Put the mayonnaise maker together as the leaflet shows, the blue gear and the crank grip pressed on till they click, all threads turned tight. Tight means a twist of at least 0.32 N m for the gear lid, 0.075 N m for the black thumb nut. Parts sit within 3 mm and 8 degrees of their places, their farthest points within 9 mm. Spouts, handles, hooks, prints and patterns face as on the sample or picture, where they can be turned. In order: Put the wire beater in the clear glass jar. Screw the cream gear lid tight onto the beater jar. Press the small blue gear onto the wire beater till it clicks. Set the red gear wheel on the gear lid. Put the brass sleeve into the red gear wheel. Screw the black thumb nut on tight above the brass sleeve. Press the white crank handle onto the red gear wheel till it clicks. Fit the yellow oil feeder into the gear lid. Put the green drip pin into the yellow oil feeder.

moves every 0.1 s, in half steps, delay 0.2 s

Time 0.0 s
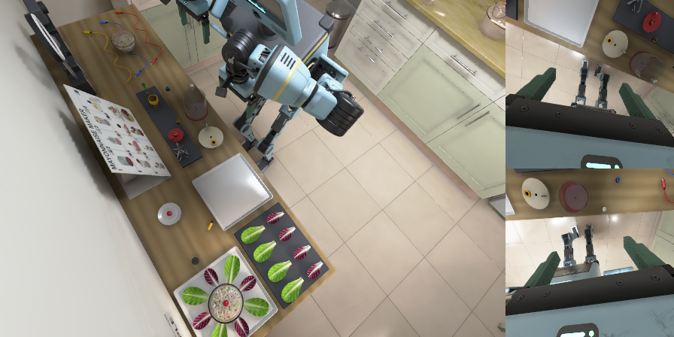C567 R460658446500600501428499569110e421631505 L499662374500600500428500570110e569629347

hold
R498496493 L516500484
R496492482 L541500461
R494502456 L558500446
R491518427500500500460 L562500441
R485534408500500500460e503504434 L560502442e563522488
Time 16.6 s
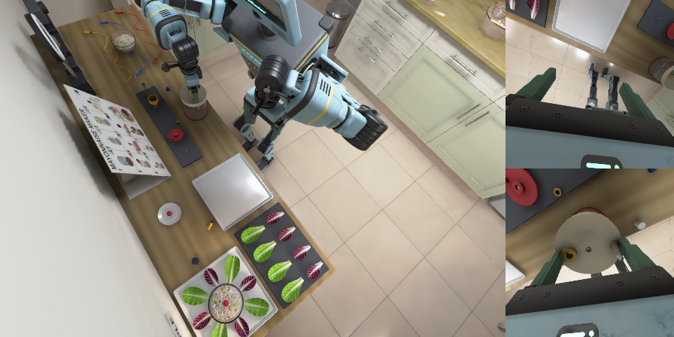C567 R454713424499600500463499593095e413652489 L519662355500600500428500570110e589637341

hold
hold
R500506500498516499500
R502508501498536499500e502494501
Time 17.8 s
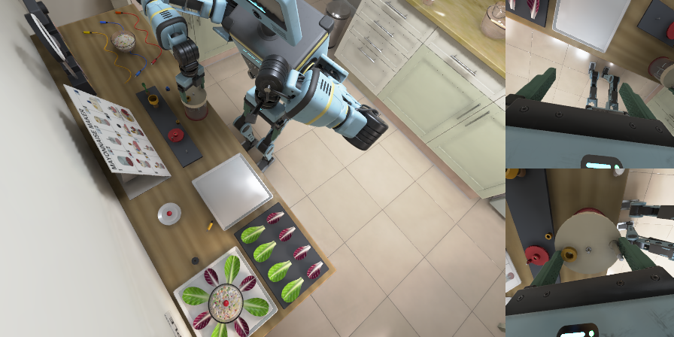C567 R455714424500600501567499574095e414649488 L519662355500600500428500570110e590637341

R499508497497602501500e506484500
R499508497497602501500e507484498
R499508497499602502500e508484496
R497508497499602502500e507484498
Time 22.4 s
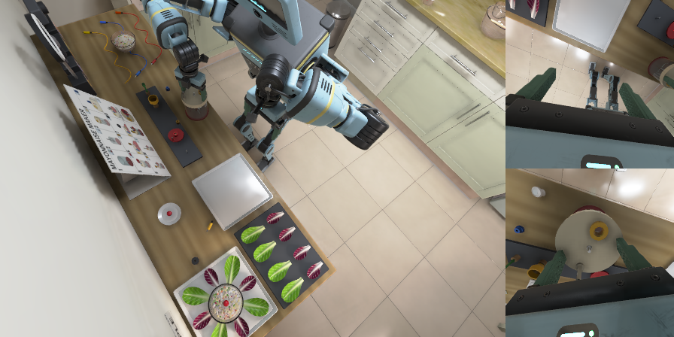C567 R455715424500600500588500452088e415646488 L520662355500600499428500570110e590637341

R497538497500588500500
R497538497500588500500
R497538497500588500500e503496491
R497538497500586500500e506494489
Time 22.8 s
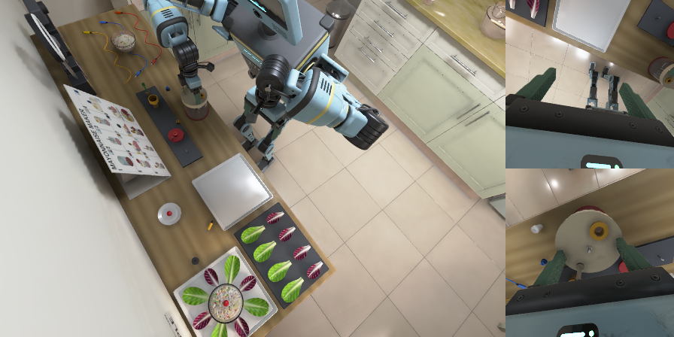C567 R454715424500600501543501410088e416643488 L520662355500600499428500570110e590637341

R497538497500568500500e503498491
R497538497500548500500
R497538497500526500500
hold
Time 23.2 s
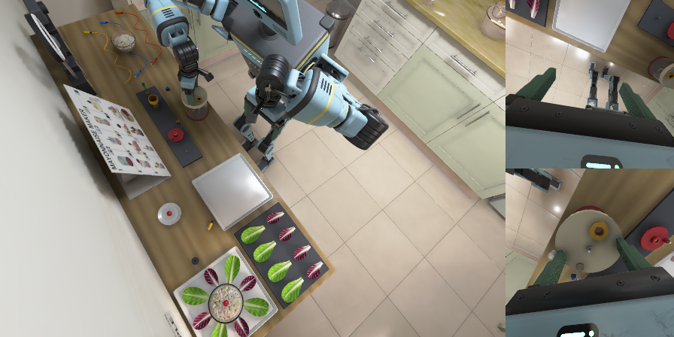C567 R454715424500600501486501401088e418640488 L520662355500600500428500570110e590637341

hold
R495538496500528500500
R495538496500552500500
R495538496500540500500
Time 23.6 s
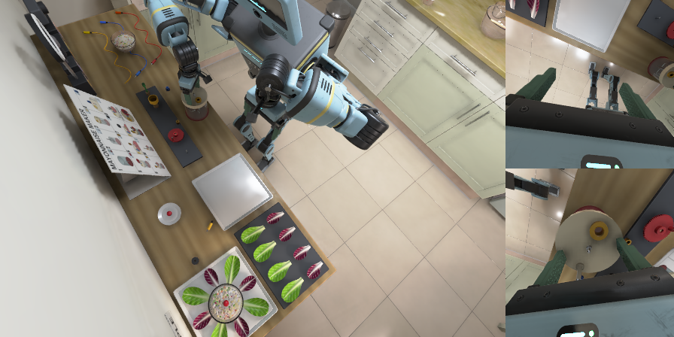C567 R454715424500600501476501403088e418639488 L520662355500600499428500570110e590637341

hold
hold
R495538496499518502500
R494540498499532502500
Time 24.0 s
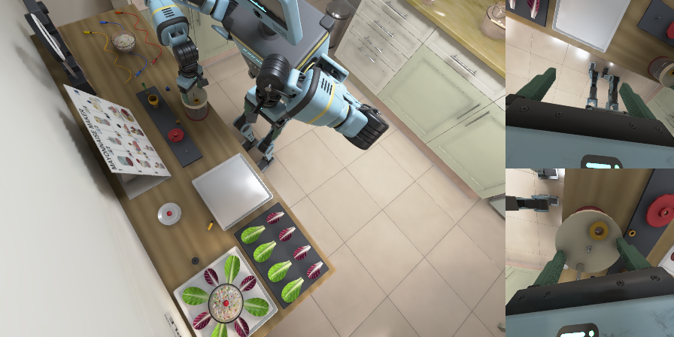C567 R455715424501600501454501411088e418638488 L520662355500600499428500570110e590637341

R495540496500524500500
hold
hold
R494540498
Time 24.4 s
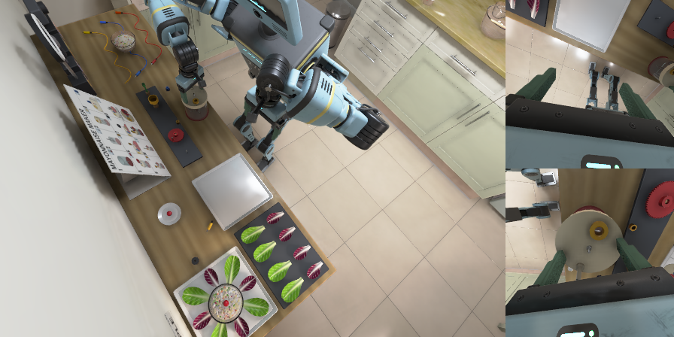C567 R455715424500600501443501418088e419638488 L520662355500600499428500570110e590637341

R494540498499506502500
R494540498499518502500
R494540498500532500500
R496540499500540500500e520470484
R494540498499532502500e536446482
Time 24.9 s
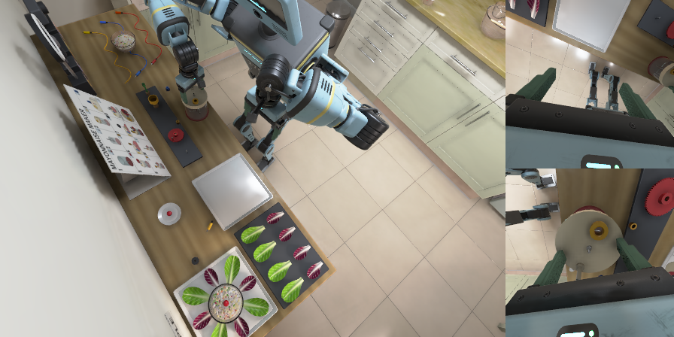C567 R455715424500600501440501420088e419637488 L520662355500600499428500570110e590637341

Re522472484
R492540497
hold
hold
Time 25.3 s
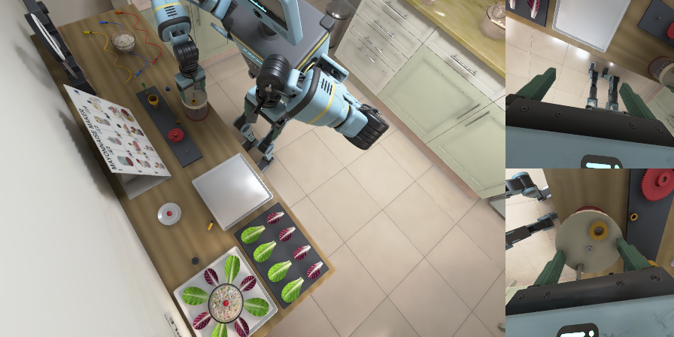C567 R455715424501600501424501435088e424629487 L520662355500600500428500570110e590637341

R494540498499510502500e517482480
R494540498499520502500e548446472
R492540497499522502500e548452472
Re525480477
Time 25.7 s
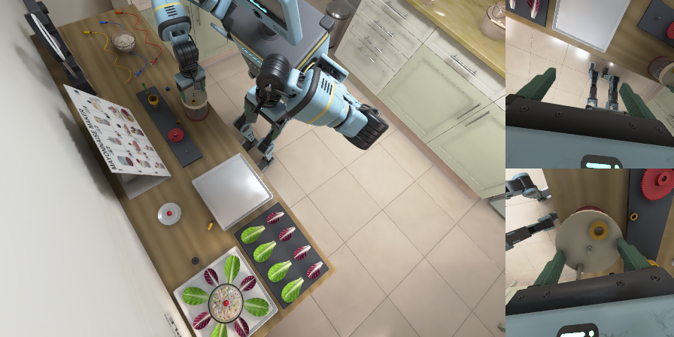C567 R455715424501600501423501436088e426627487 L520662355500600499428500570110e590637341

hold
hold
R492536497
R492520497e493510496
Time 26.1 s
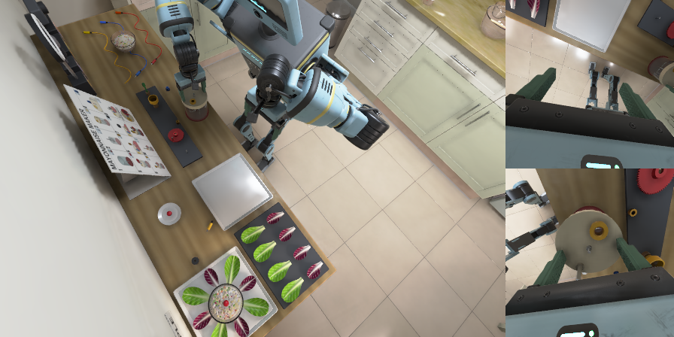C567 R455715424501600501418501443088e432620485 L520662355500600499428500570110e590637341

R494502498e485514508
R494486500499500502500e482514515
R496468501498494499500e480516523
R493442508498482499500e470526538
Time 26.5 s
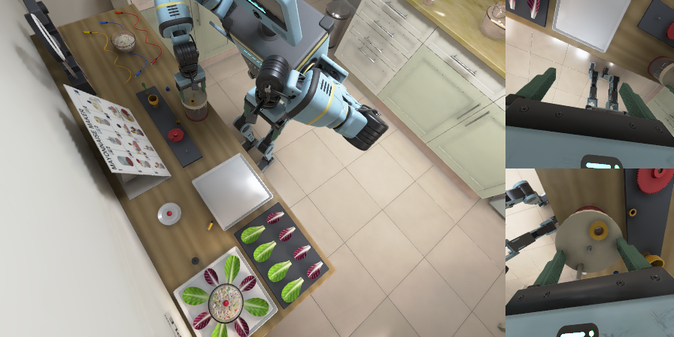C567 R454715424501600501418501443088e430622486 L519662355500600500428500570110e590637341

R483424518500472500460e459540552
R456442536500466500460e450560566
R432480551501464498460e445582574
R423522558503462499460e449594576
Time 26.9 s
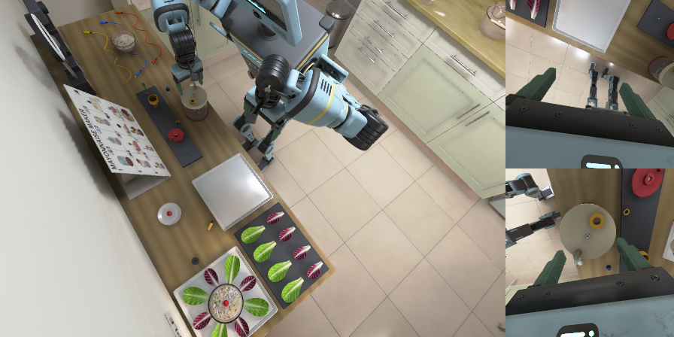C567 R452704425500600500426500433084e424627494 L519662355500600500428500570110e590637341

R426552557502462501500e464586570
R433570553500462500500e479570567
R437576550500462500500
R440582547502462501500
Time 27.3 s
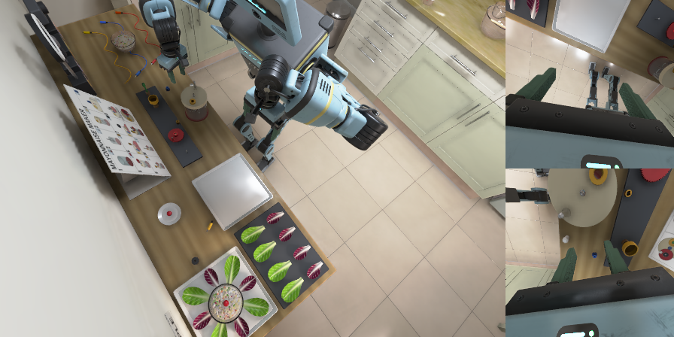C567 R437706437501600501448501415048e414646510 L519662355500600500428500570110e590637341

R444584542502464501500
R451584538499466502500
R459576533499468502500
R471560522500476500500e501522515
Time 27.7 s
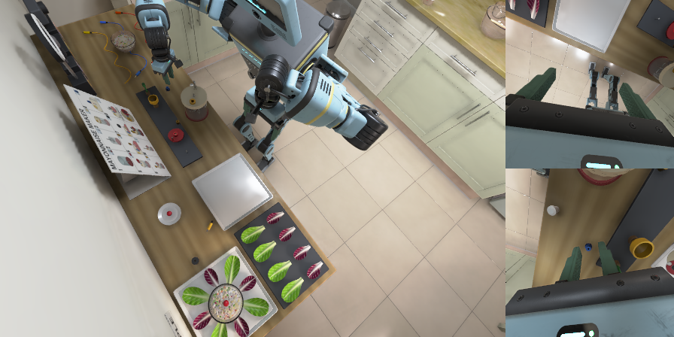C567 R424723448502600501474502403030e412659523 L519662355500600500428500570110e590637341

R486540510500484500500e500510506
R495518503e500502500
hold
hold
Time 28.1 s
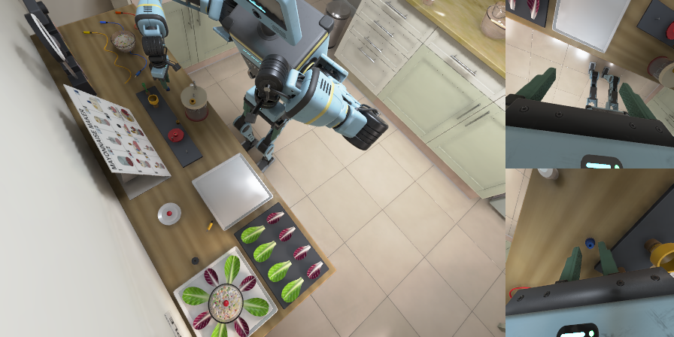C567 R418736453501600501491501400030e412664527 L519662355500600499428500570110e590636341

hold
R500506500500498500500
R501514498
R500518500
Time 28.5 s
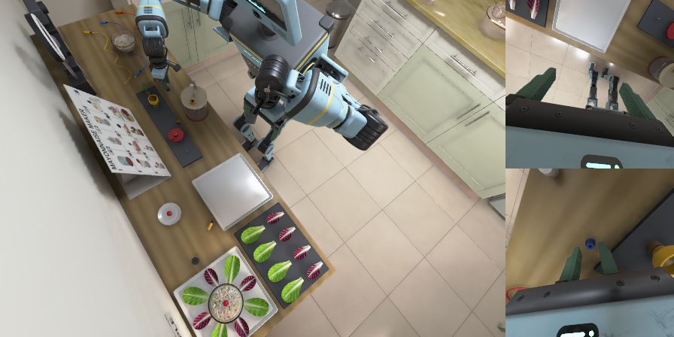C567 R418737453501600501493501400030e412664527 L519662355500600500428500570110e590637341

R500518500
R500514500499500502500
R500510500
R500506500
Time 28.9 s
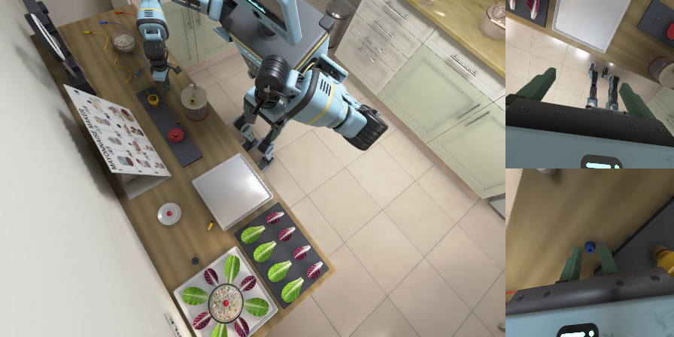C567 R418741453501600501494501400030e412665527 L519662355500600500428500570110e590637341

hold
hold
R500500500500500500470
hold
hold
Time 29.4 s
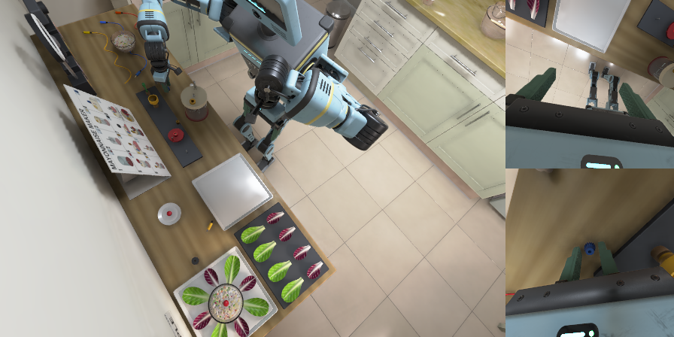C567 R418742453500600501494501400030e412666526 L519662355500600500428500570110e590637341

hold
hold
hold
R502484501
R505464497
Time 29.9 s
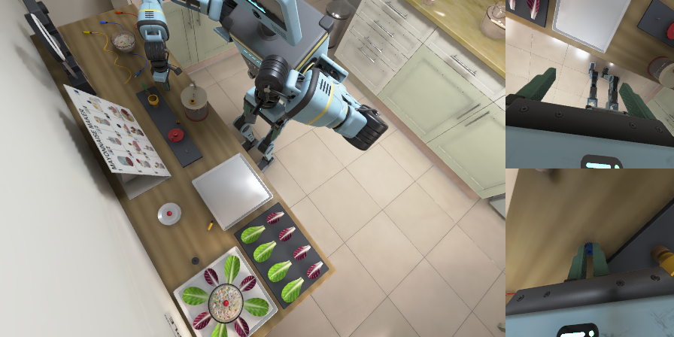C567 R418742453500600501494501400012e412666526 L519662355500600500428500570110e590637341

R518440485
R532422473
R548418464e499456460
R560422455e499450447
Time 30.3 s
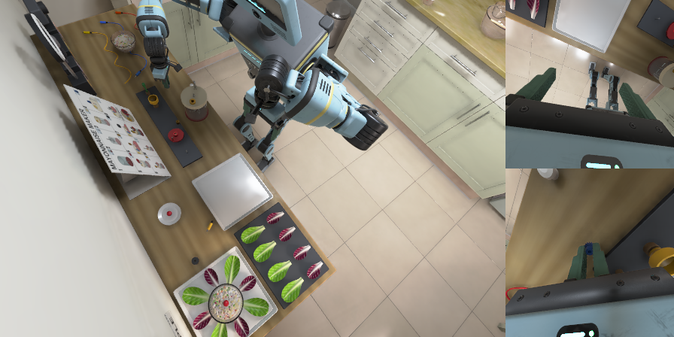C567 R419734451500600501494501400012e412664526 L519662355500600500428500570110e590637341

R566428448e501450435
R571436446e505450430
R574442443e509452423
R577450442e514454420
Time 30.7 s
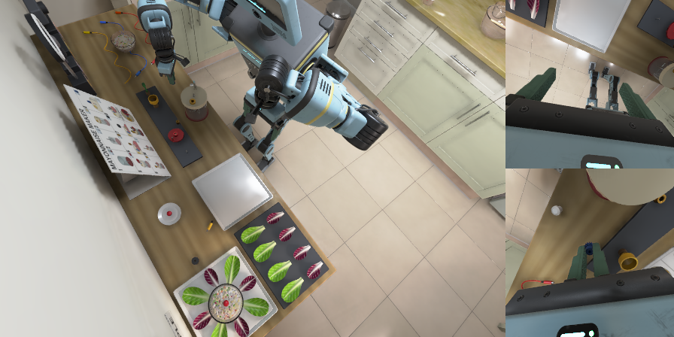C567 R431717442500600501494501400012e412653515 L519662355500600500428500570110e590637341

R577462440e518458415
R574476443500502500500e521464419
R552498459
R527514477
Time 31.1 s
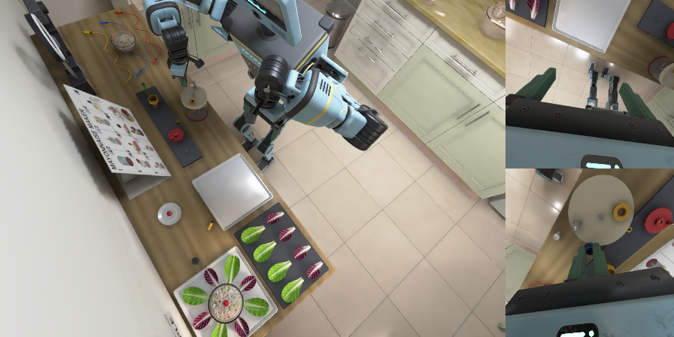C567 R447706429500600501494501400012e415643498 L519662355500600500428500570110e589637341

R511512493
R503504499
hold
hold
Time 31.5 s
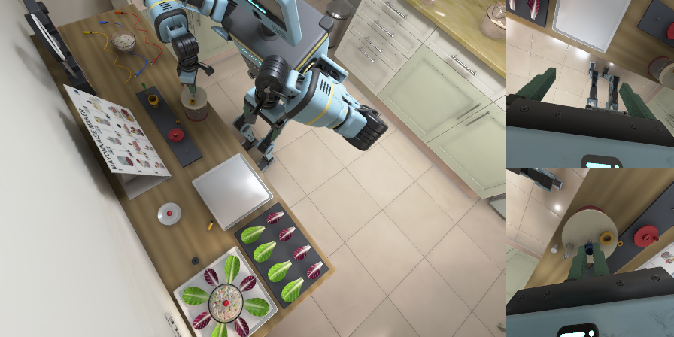C567 R455707423500600502493502400012e417641488 L519662355500600500428500570110e590637341

R498508499
R497516501500498500500
R497520501
R500520500
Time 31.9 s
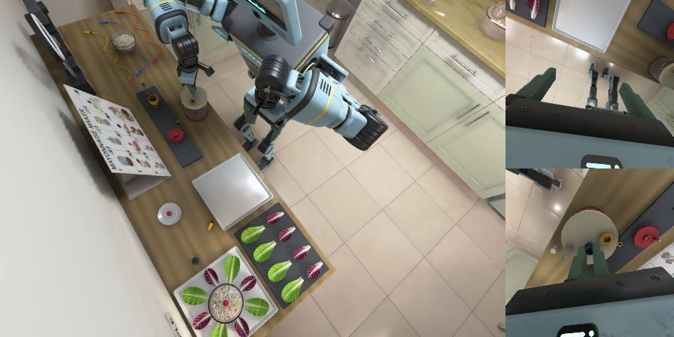C567 R455708423500600501493501400012e417641488 L519662355500600500428500570110e590637341

R500516500
R500510500
hold
hold
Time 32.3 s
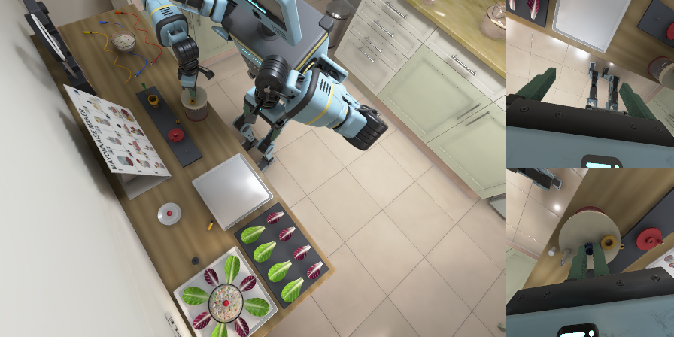C567 R455712423500600501494501400012e416643487 L519662355500600500428500570110e590637341

R500514500
R500524500
R498530499
R498536499
R497536501
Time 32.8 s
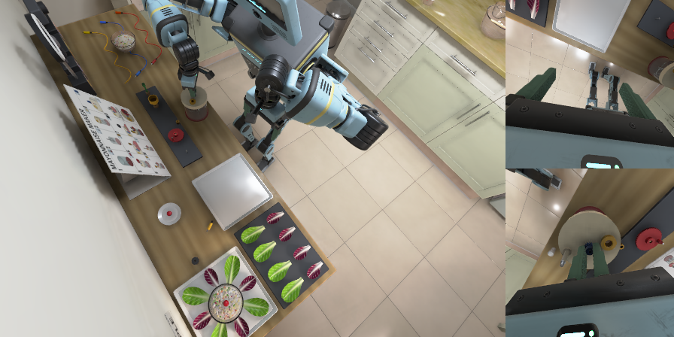C567 R455712423499600501494501400012e416643487 L519662355500600500428500570110e590637341

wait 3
R499522502
R499510502
R500504500
R500500500501500498515
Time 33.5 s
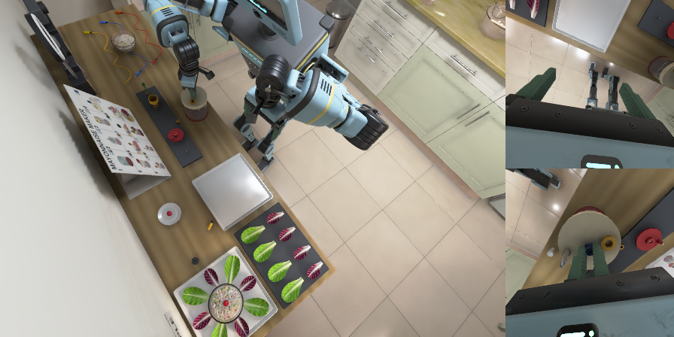C567 R455712423499600500494500400012e416644487 L520662355500600500428500570110e590637341

hold
hold
hold
R500498500
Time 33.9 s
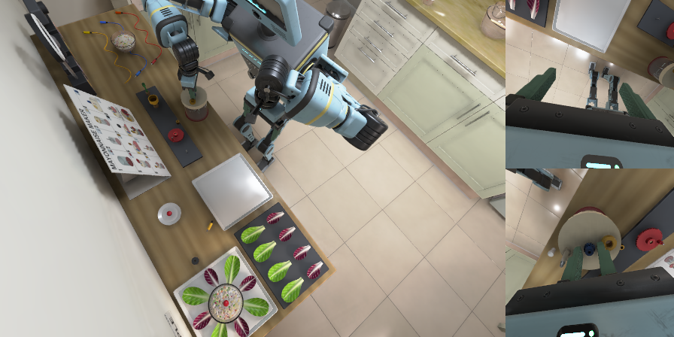C567 R455712423500600501494501400026e416644487 L519662355500600500428500570110e590637341

R500486500
R499472497500498500500
R491466482500490500500e508484494
R481468462500480500500e511486480
R471492437500472500500
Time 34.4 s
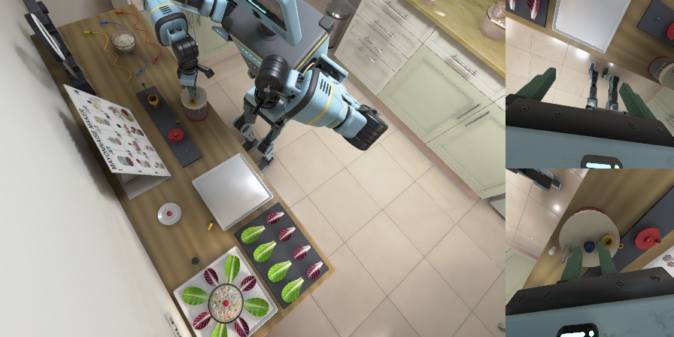C567 R455709423500600501495501400027e416643488 L519662355500600500428500570110e590637341

R462520419500468500509
R459542416500466500500
R461550417500466500500
R462558419499466502500
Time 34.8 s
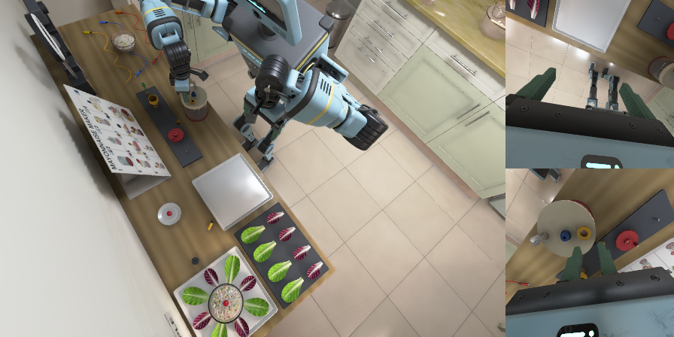C567 R449707410500600501514501401034e418644480 L519662355500600500428500570110e590637341

R462560424499466502500
R468558438500470500500
R477552454498476499500
R485542470497482501500
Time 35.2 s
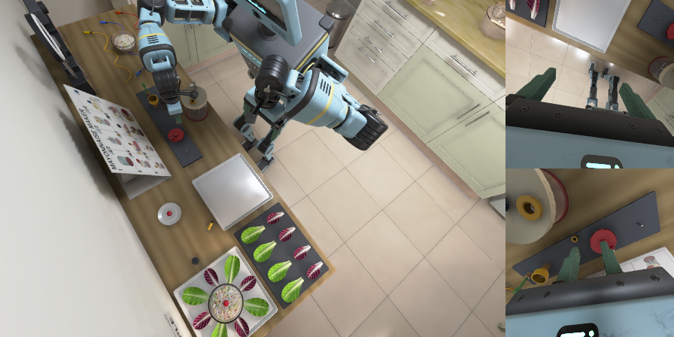C567 R440719393500600502539502408036e420654465 L519662355500600500428500570110e590637341

R492526485497490501500
R497512495
hold
R500502500500500500500
